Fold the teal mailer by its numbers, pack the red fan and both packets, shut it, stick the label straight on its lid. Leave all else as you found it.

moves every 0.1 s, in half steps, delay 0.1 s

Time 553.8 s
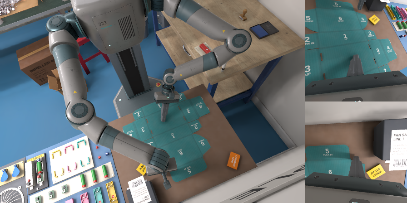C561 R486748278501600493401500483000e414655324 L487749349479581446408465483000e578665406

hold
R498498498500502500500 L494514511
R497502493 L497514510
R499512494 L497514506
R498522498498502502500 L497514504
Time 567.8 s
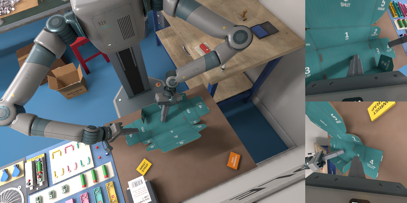C561 R451740330564571530432570480000e334657330 L487750349475584453409463482000e578661406

R541522379512500504500
R566530415510500503500e612536467
R591538472511500506500e618532470
R586534521509502505500 L499514504
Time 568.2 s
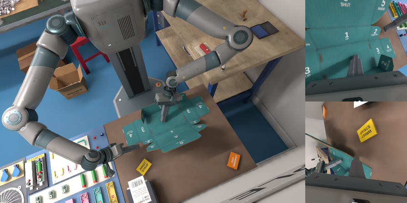C561 R455743310563569536431571486000e346664327 L487750349475584453409463482000e578661405

R545514551504502503500
R501490561490502498500
R478468567477500492500
R485460573469500489500
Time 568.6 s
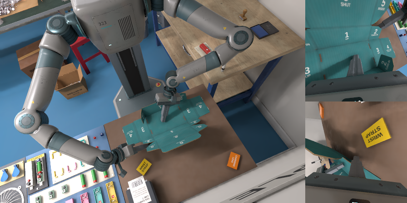C561 R465747315561569538429570488000e353666324 L487750349474584453409462482000e578661405

R505460572470500487500e457448504
R528464565477500490500e493452493
R548476558487500494500
R561490550
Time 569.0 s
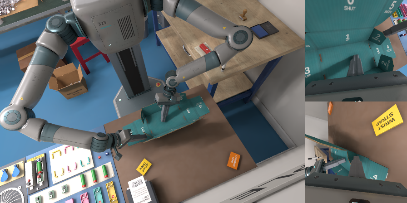C561 R464741325566571526433571477000e345658325 L487750349475584453409463482000e578661405

R569508541
R564516530
R550518520
R531512509
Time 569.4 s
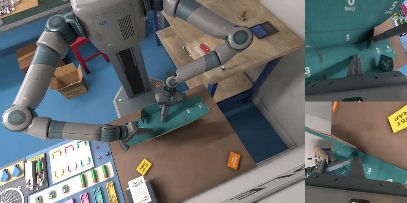C561 R474741332566571525434571475000e353655322 L487750349475584453409463482000e578661405

hold
hold
hold
hold
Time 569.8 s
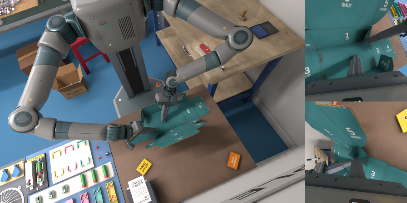C561 R478742333566571525434571475000e357657321 L487750349475584453409463482000e578661405

hold
hold
hold
R502498502
hold
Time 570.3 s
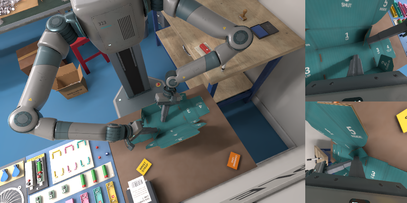C561 R478742333566571525434571475000e357657321 L487750349475584453409463482000e578661405

hold
hold
hold
R500502526497498504500e519480493
R500506553497498508500e539454486 L505508507504500501500
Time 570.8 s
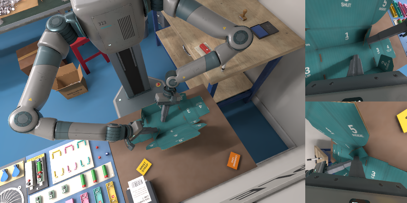C561 R478742333566571525434571475000e357657321 L487750349475584453409463482000e578661405

R501508575496498512500e553442482 L530480517511502510500e527450524
R500508577496500514500e542468488 L556452529517502519500
R501510559496500512500 L576444534521504523500
R500512536 L572450531518504527500
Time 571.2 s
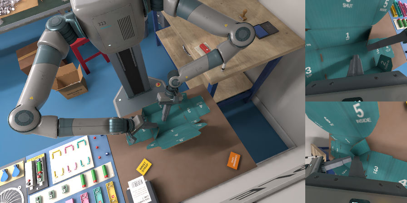C561 R478744342563574524431567474000e364649319 L490748351471585457410460481000e582656408

R500516516497500506500 L564468528518504527500
R499518506 L561480526516504527500
R502518502 L559484523516502525500
R502516502500500502500 L556486517513502522500
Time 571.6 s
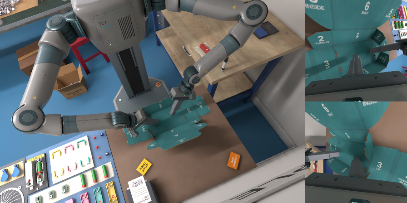C561 R478746346560577523428564472000e366651319 L501741356458584466417449479000e589641420

R501514504 L553488512511500518500e507452519
R499512504500500502500 L547490507508500515500
R499512504 L543492511510500516500
R501512504498502502500 L540492514510502516500
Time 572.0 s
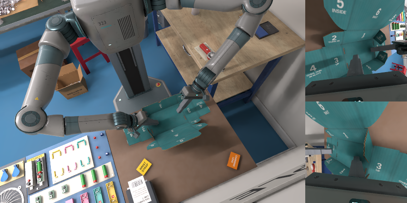C561 R479749346559578523427563472000e367652319 L510740358448581472423442475000e591631424

R502512502 L540492516510502516500
R502512502498500502500 L549494514509502518500
L583500501513502520500
L620506486517500523500
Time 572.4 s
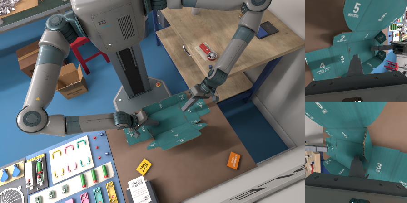C561 R479750346558578522427562472000e368653319 L517739360441578477427437473000e596640435

L637510462521500523500
L628512443525498524500
L593516419527500520500
R500510502 L560520400530500517500e441570370
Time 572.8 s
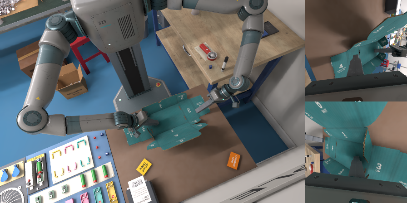C561 R479750346558579522427562472000e368653319 L537740355432572485436432465000e596650438

L501530403530500513500e429582368
L437542422529500510500e427578382
L415540450521500507500
L431528475
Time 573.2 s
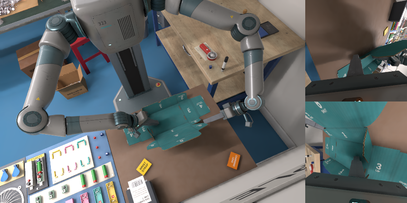C561 R479750346558578522427562472000e368653319 L542745340425566496442432454000e587661419

L467510489506498501500
hold
L496500499
hold
